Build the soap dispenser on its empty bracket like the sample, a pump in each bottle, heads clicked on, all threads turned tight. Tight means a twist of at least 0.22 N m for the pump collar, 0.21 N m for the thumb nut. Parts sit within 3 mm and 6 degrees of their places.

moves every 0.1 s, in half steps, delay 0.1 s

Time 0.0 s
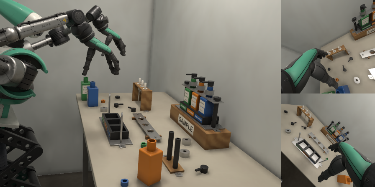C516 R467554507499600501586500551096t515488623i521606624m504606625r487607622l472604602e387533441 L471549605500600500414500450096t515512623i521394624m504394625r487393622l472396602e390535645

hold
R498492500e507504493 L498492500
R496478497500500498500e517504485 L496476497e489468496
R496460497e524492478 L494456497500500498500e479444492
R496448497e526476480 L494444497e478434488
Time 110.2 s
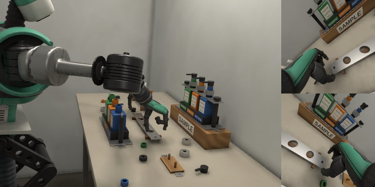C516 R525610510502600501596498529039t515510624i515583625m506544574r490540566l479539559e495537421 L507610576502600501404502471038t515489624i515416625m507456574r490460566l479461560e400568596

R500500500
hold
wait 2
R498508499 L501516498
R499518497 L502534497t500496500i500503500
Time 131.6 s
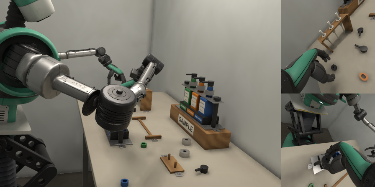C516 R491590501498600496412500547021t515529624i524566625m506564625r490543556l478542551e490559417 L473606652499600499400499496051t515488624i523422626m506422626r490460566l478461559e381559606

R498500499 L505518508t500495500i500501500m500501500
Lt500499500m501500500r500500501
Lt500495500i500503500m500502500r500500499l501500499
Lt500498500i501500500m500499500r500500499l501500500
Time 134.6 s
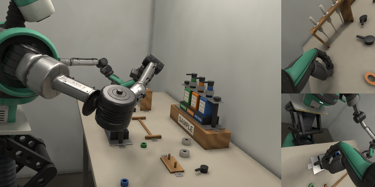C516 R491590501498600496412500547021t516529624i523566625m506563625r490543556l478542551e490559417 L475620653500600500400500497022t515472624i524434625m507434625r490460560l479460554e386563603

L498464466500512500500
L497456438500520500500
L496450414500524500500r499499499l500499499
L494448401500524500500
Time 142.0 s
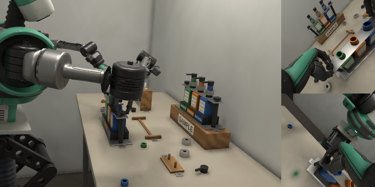C516 R490590500500600500414500449025t515526625i524565626m506566626r490540566l478539560e497545435 L472589565500600500400500498026t515474624i524433625m506432625r490460566l479461559e374540610

R498500499500522500500t501515496i499494498m500494498e501482484 L498500499500526500500t500499500i500499500m500501500
R498498499500544500500t501516496i499494499m500493498r500500497l501500497 L499500502500550500500t500494498i499502499m499504499r500500499l500499499
R498498499500564500500i499494498r500500497l501500498 L499498502500572500500t501488497i499504499m499506498r500500497l501500497
R498498499501578498500l500500498 L499498502499586502500t501487497i499506499m500506498l501500497
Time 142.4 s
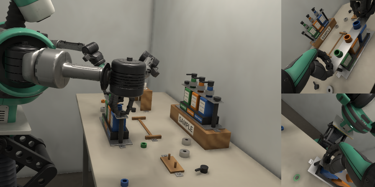C516 R490590500500600500405500469022t514527624i524564625m507565625r490540562l479539556e497542432 L472590565500600500403500523023t516472624i523434625m506433625r490460566l478461559e372541610

R497500501501586498500t502516496r500500497l500500498 L500498500499594502500t500487497i499506499m500506498r500500497e527502498
R497498501502592501500l500500498 L500498500498598499500r500500497l501500497
R498498499502596501500 L500498500498604499500i500507498m500506498r500500497
R498500499503600499500t503516496r500501498l500501498 L501498498500610500500r500500497
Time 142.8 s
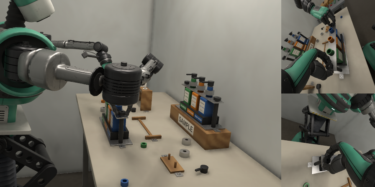C516 R490590500500600499405500533022t514527625i524564625m507565625r490540559l479539554e494543418 L472590565500600500440500580021t516471624i523435625m506434625r490460562l479461556e377542609

R500498500503604499500 L501498498500614500500r500500497l500500498e599508476
R500498500502606501500 L501498498499616502500
R498498499502604501500r500501498l500501499 L501498498499616502500t499487496i499505499r500499497l500499498
R498498499501602498500 L499498497499612502500e593494455
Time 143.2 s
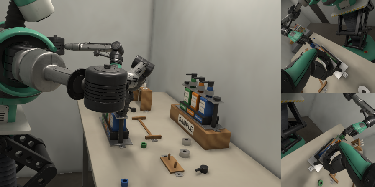C516 R490590500500600499454500589022t515528625i524565625m507565625r490541558l478540552e486542401 L472590565500600500518500598021t516471624i524436625m506434625r490460559l479461553e396544605

R500498500501594498500 L499496497502604501500
R500498500503576499500t502515496m499493497r499502499l500501499 L500496496502586501500r499499499l500499499e563468462
R501496498502556501500 L500496496502564501500e542458472
R501496498502530501500 L499496497502536501500
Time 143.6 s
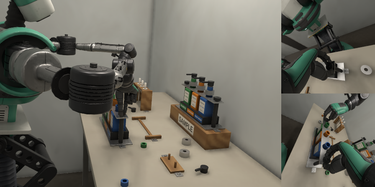C516 R490590500500600500514500599022t516528625i524565625m506565625r490542556l478542551e479540392 L472590565500600499576500565021t516472624i524436625m506435625r490459557l479459552e412542596

Lt498486496r500499499l500499499
hold
hold
Rt501510497i499495499m500495498 Lt498490498i499504499m500503499r500499500e500488500
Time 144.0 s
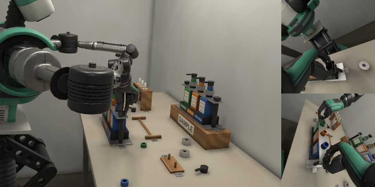C516 R490590500500600500522500597022t516528625i524565625m506565625r490543556l478542551e479540392 L472590565500600499583501556021t516472624i524436625m506435625r490458556l478458551e415539594

Rt500503500i500499500m500499500 Lt500497500i500501500m500501500r499500500
Rt500499500i500501500m500501500 Lt500501500i500499500m500499500r500501500e501486498
R498498499500498500500t500499500i500501500m500501500 L499498497503496499500t500501500i500498500m500499500r500501500
R498500499500480500500t500498500i500502500m500502500 L498498499503476499500t499501500i500498500m500498500e486492510
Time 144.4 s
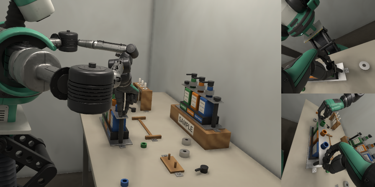C516 R490590500500600500522500597025t516526625i524566625m506566625r490543556l478542551e479540392 L472589565500600500582500557024t517474625i524435625m506434625r490458556l478458551e415537594

R498502499500458500500t500498500i500502500m500503500 L497500501500450500500t499502500i500497500m500497500
R497500501498432499500t500494500i500506500m500507500r500499502l500499501e513498513 L499500502500424500500t499505499i500494500m500494500r500500502l500501501
R497500501497414501500i500507500m500507500r500498504l500498504 L499500502501404498500t499506499i500494500r500499504l501503503
R499500502499402502500t499496500i500505500r500499503l501497504 L497500501501392498500t499504499r500501505l500501504
